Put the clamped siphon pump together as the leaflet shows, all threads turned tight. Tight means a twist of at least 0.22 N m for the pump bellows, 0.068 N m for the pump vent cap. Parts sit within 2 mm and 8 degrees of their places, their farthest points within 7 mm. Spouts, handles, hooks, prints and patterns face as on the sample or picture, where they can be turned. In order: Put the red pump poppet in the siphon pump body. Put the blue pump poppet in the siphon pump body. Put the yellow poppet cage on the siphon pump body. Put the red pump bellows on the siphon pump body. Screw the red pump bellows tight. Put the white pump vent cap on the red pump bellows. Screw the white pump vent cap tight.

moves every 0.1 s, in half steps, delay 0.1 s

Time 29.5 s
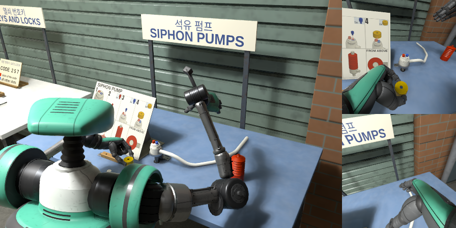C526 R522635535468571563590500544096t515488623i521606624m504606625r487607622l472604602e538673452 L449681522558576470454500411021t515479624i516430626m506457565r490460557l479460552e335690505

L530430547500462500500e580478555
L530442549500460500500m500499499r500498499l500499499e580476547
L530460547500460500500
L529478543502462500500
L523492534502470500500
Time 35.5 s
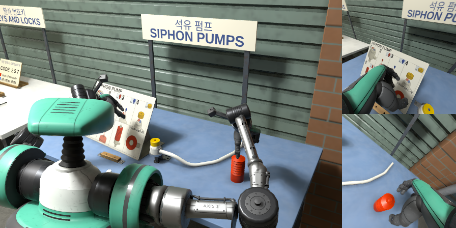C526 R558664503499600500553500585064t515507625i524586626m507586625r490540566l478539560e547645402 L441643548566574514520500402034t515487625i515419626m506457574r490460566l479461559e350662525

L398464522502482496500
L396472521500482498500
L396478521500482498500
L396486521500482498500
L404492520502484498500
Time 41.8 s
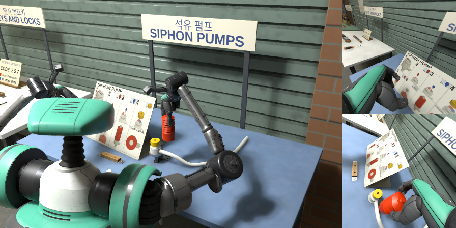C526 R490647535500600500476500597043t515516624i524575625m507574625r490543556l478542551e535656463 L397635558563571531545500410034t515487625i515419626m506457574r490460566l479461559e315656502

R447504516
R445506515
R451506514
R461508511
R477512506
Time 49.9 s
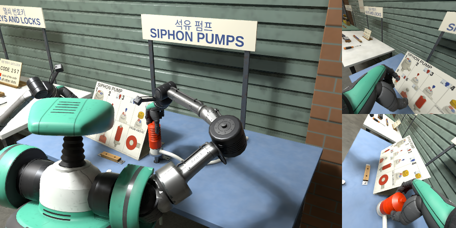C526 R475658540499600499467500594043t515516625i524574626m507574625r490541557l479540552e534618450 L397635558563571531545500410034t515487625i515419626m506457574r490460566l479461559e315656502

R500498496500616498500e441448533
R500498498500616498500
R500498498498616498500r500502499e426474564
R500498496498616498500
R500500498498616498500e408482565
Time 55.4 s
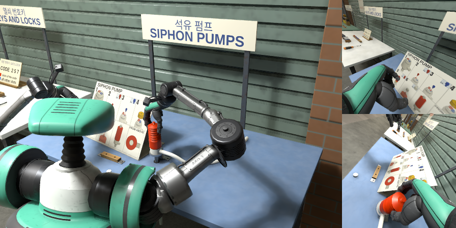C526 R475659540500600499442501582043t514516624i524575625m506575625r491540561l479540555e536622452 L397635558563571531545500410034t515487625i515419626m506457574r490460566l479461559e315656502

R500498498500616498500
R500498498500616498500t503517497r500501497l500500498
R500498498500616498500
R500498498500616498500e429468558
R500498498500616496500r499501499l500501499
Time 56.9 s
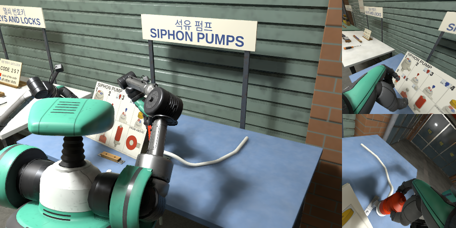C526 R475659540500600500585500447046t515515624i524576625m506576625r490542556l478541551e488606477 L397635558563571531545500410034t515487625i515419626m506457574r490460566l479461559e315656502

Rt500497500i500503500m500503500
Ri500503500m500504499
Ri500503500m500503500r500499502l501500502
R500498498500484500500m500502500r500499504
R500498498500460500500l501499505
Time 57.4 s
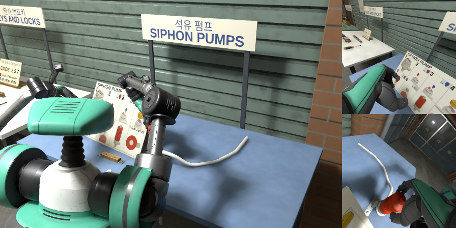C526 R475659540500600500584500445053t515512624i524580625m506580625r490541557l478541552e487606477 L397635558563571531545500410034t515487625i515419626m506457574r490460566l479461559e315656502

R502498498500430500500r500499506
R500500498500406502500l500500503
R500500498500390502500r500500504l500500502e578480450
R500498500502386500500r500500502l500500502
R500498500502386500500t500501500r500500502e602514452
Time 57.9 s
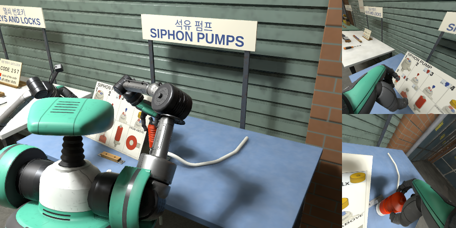C526 R475659540499600499600501505054t515512624i524581625m506581625r490540564l478540557e498600469 L397635558563571531544500410034t515487625i515419626m506457574r490460566l479461559e315656502

R500498500500386500500
R500500498500386500500l500499501
R500500498500386500500
R500500498500386502500e584554451
R502500500500386502500
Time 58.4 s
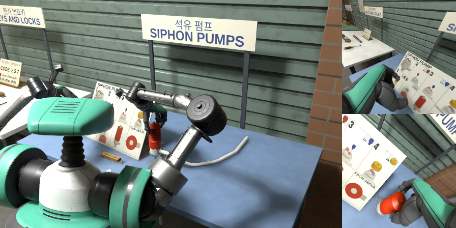C526 R475659540500600500549500587054t515512624i524581625m506581625r490540566l478539559e523607457 L397635558563571531544500410034t515487625i515419626m506457574r490460566l479461559e315656502

R500502500500386502500
R502500500500386502500e543562488
R502500500500386502500
R500500502498386502500
R500502502498386502500
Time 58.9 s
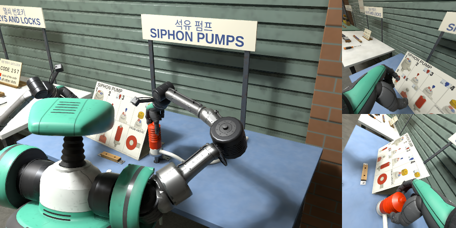C526 R475658540501600501445500584053t515512624i524581625m506581625r490540566l478539559e536625453 L397635558563571531545500410034t515487625i515419626m506457574r490460566l479461559e315656502

R498502500498384502500e477538560
R498502500500384502500
R496498500500384502500
R498500500498384500500e425514584
R498500500498386500500t500501500i500499500m500499500
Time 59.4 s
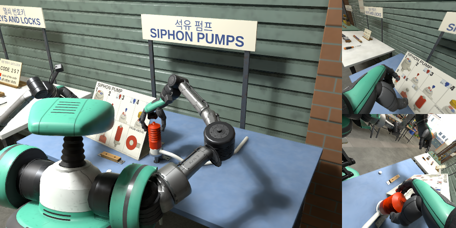C526 R475659540500600501400500509053t515512624i524581625m506581625r490540566l478539559e529632467 L397635558563571531545500410034t515487625i515419626m506457574r490460566l479461559e315656502

R498500498498402500500t500505500i500495500m500495500e414490565
R498500498498426500500
R500498498500458498500t500505500i500495500m500495500
Rt499499500i500495500m500495500
R498500500500514498500i500495500m500495500
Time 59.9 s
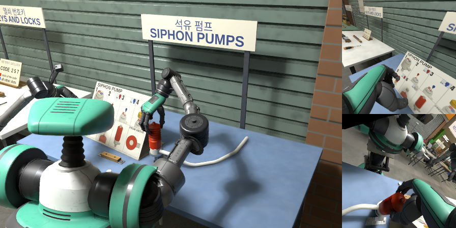C526 R475659540499600500420499440047t516514624i524576625m506576625r490540566l478539559e512632481 L397635558563571531545500410034t515487625i515419626m506457574r490460566l479461559e315656502

R498500500500540498500t499502500i499500500m500499500
R500500500500570498500t500511499i499498500m500498499r500501499l501500499e564500453
R502500500500594500500t501518497i499496499m500496498r500500497l501500497
R502498498500610500500t502520497i499493499m500493498e585488417
R500498498500616500500t502519497i499491498m500491498r500500497
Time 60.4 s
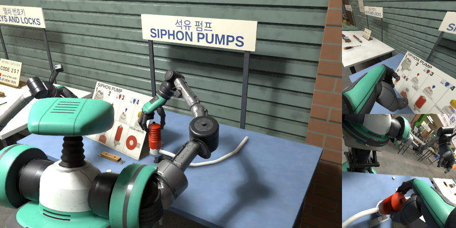C526 R475659540501600500403501478044t515515624i524575625m506575625r490540565l479539558e523632474 L397635558563571531544500410034t515487625i515419626m506457574r490460566l479461559e315656502

R500498498500616500500r500500497l501501497e559474413
R500498498502616502500t503518497
R500498498502616500500r500500497e526454428
R500498498502616500500t504518497r500500497l500500498
R500498498500616500500
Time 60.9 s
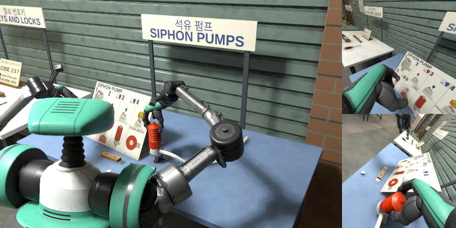C526 R475659540500600499436501577043t514517624i524575625m506575625r491540560l479540554e536622452 L397635558563571531545500410034t515487625i515419626m506457574r490460566l479461559e315656502

R498498498500616500500r499501498l500500498e469430483
R498500498500616498500
R498500498500616498500e443444529
R498500498500616498500m499490497r500501499l500501499
R500498498500616498500e427466558
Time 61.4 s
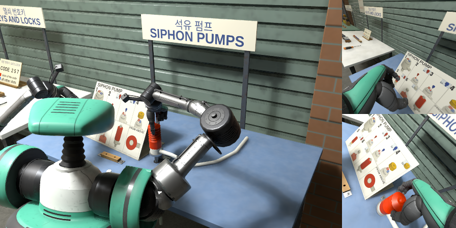C526 R475659540499600499520501598043t515517624i524575625m506575625r490541558l479540552e528610452 L397635558563571531545500410034t515487625i515419626m506457574r490460566l479461559e315656502

R500498498500616496500
R498500500498616498500i499490499r500501499l500501499
R498500500498616498500e403486562
R498498500498616498500
R498498500498616498500e413510555
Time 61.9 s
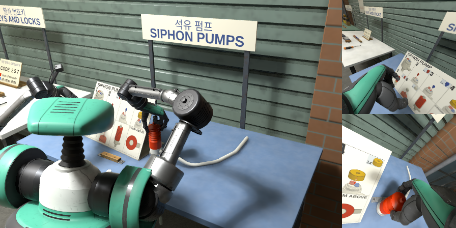C526 R476659540499600500593501536043t516517624i524575626m505574625r490542556l478542551e509604466 L397635558563571531545500410034t515487625i515419626m506457574r490460566l479461559e315656502

R498500500498616498500t502516497i499491498m501492498r500501499
R498498500500598498500t501507499i500496499m500496499e431516538
R498500500500574498500t500499500i500501500m499500500r500499500e436502521
R498498500500542500500m499501500r500499501e453492506
R500498500500518500500t501498500i500502500m500502500
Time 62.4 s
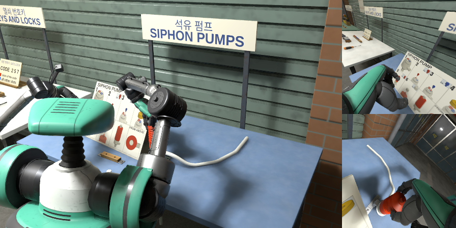C526 R475659540500600500588500452044t515516624i524576625m505575625r490543556l478542551e490606477 L397635558563571531545500410034t515487625i515419626m506457574r490460566l479461559e315656502

R500498500t501498500i500502500m500502500
Rt500496500i500504500m500503500
Rt500497500i500505500m501504500r500500503l500498504
Rt499498500i500503500r500499504l500499503
Rt499500500r500499507l501498506
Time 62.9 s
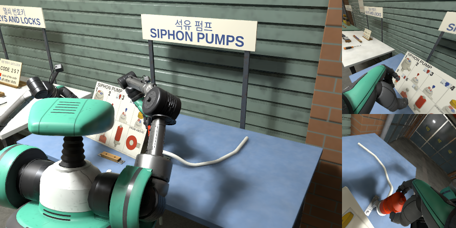C526 R475659540500600500584501445053t516512624i524580626m505579625r490542557l478541551e488606477 L397635558563571531545500410034t515487625i515419626m506457574r490460566l479461559e315656502

R500500498500484500500l501499503
R500500500500460500500r500500504l500500502
R500498500500430500500l500500502
R500498498500406500500r500500502e561478461
R502498498500390500500
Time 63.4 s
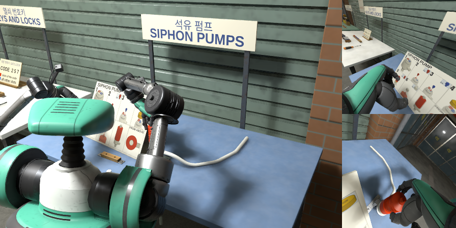C526 R475659540500600500595500468054t515512624i524582626m506581625r490541564l478540557e491603474 L397635558563571531544500410034t515487625i515419626m506457574r490460566l479461559e315656502

R502500498500386500500l500500502
R500500500500386500500e598510450
R498498500500386500500
R500498500500386500500
R502500498500386502500
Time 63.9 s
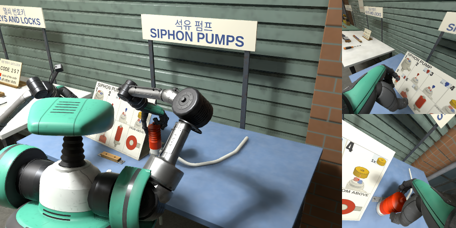C526 R475659540500600499579500561054t515512624i524582626m506581625r490541566l478540559e513603462 L397635558563571531544500410034t515487625i515419626m506457574r490460566l479461559e315656502

R500502498500386502500e585552449
R500500500500386502500
R500500500500386502500
R502500500500386502500
R502502500500386502500e528560506
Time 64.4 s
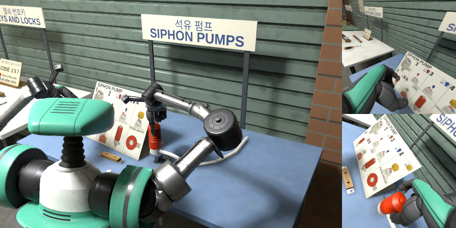C526 R475659540501600499491501600054t515512624i524582626m506581625r490541566l478540560e533617451 L397635558563571531545500410034t515487625i515419626m506457574r490460566l479461559e315656502

R500500500500386502500
R498500500498386502500
R498502500498386502500e477542562
R498502502498384502500
R498500500500384502500
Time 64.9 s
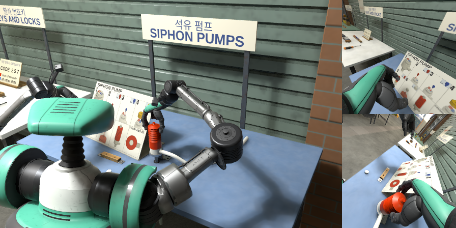C526 R475659540501600500412501548054t515512624i524582626m506581625r490541566l478540560e535630459 L397635558563571531545500410034t515487625i515419626m506457574r490460566l479461559e315656502

R498500500500384502500e427514584
R498500500498384500500t500501500i500499500m500499500e409496581
R498500498498402500500t500505500i500495500m500495500
R498500498498428498500
R500498498500458498500t500505500i500495500m500495500
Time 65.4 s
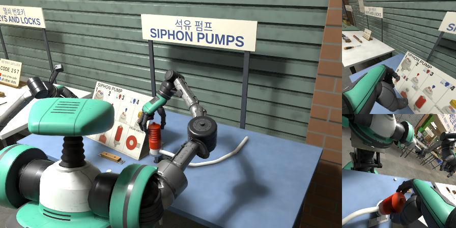C526 R475659540499600500411500455052t515513624i524580626m506580625r490541566l478540560e517633478 L397635558563571531545500411034t515487625i515419626m506457574r490460566l479461559e315656502

R498498498500484498500t500499500i500494500m500495500e481488508
R498498498498514498500i500494500m500495500
R498498500498540498500i500494500m500501500
R502500500500568498500t500509499i499498499m500498499
R502500500502594500500t501520497i499495498m500495498r500500497l501500498e582498437
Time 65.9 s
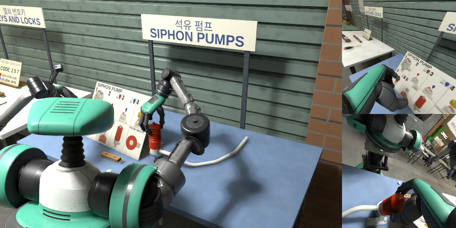C526 R475659540500600500414500449046t515512624i524573626m506574625r490541566l478540560e515632479 L397635558563571531545500410034t515487625i515419626m506457574r490460566l479461559e315656502

R502500500502610500500t502528494i498490497m500489496
R502500498500616500500t502525495i498488498m500489497l501500497e575484414
R500498498500616500500t503525495i498486498m500487497r500500497
R500498498502614500500l500500498e543466421
R500500498502614500500r499500497l500500498
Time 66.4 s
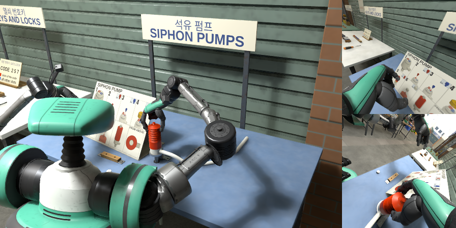C526 R475659540501600499411501545042t514517624i524573626m506574625r491540562l479540556e535628457 L397635558563571531544500410034t515487625i515419626m506457574r490460566l479461559e315656502

R500500498502616500500e506444446
R500500498500616500500r500500497l500501498
R500500498500614500500e469428481
R500500498500614500500
R500500498500616498500t504524495i498486497m500487496r500501498l500501498e446446528
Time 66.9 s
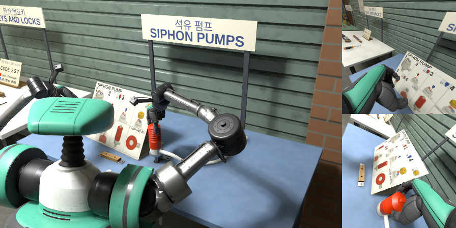C526 R475659540499600499479500598042t514517624i524574626m506575625r490540559l479540554e533616450 L397635558563571531545500410034t515487625i515419626m506457574r490460566l479461559e315656502

R500500498500616498500
R500500498498616498500
R500500498498616498500r499501499l500501499e407456557
R498500498498616498500
R498500498498616498500
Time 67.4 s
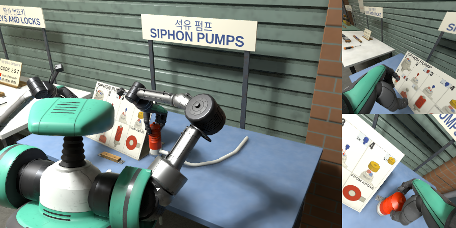C526 R476659540499600500570501571042t516517624i524574626m506574625r490541557l478542552e517604459 L397635558563571531545500410034t515487625i515419626m506457574r490460566l479461559e315656502

R498500498498616498500e409500561
R498500498498598498500
R498498498498574498500
R498498498498542500500
R498500498498518500500
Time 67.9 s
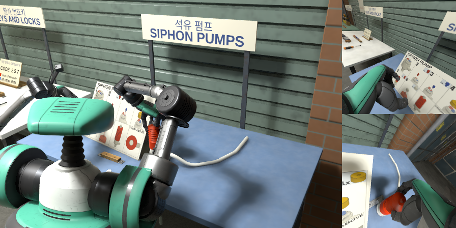C526 R476659540500600500600500492042t513517624i525574626m506575625r490542556l478542551e498604472 L397635558563571531545500410034t515487625i515419626m506457574r490460566l479461559e315656502

R498498496500506500500t510524495m499486496r500501499
hold
Rt512524495
Rt508516497i498491498m499491497
R498498496498500500500t502504500i499498500m500498500
Rt500499500i500501500m500501500
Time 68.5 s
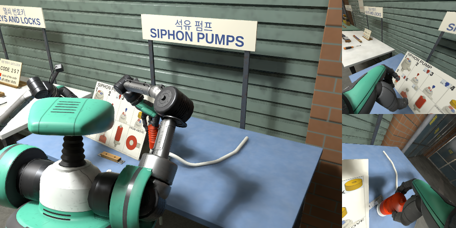C526 R476659540500600500599500485042t511517624i525573626m506575625r490543556l478542551e497605473 L397635558563571531545500410034t515487625i515419626m506457574r490460566l479461559e315656502

Rt500499500i500501500m500501500
Rt500498500i500502500m500502500
R498500498500500500500t500498500i499502500m500502500
Rt501494500i499508500m500506500r500498502l500499501
R500498500t502492500i499513499m500509500r500499504l501498505
Rt503493500i498511499r500497505l500498503
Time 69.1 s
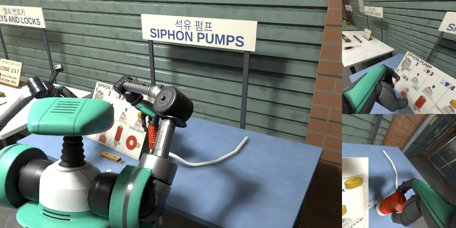C526 R475660540500600500599500485053t511512624i525580626m507580626r490542556l478542552e497605474 L397635558563571531545500410034t515487625i515419626m506457574r490460566l479461559e315656502

Rt503496500i499504499r500499506l501498505
Rt502499500i499499500l501499504
Rr500500504l501499504
R500492500t501500500r500501503
R500470500500502500500r500500502
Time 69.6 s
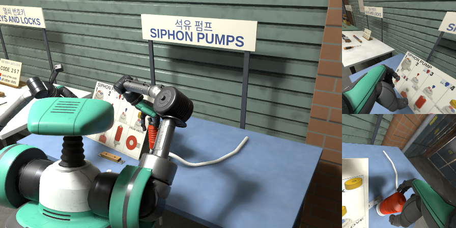C526 R475659540500600500599500485065t514507624i524587625m507586626r490540564l479539559e497605474 L397635558563571531545500410034t515487625i515419626m506457574r490460566l479461559e315656502

R498444498t501505500i500496500m500496500r500500502l500500501e485482489
R492424495500498500500t500511500i500490500m500490500r500500501
R487422493500490500500t500513500i500488500m500488500
R483446493500476500500t500512500i500488500m500488500
R481474492500466500500t500509500i500495500m500494500
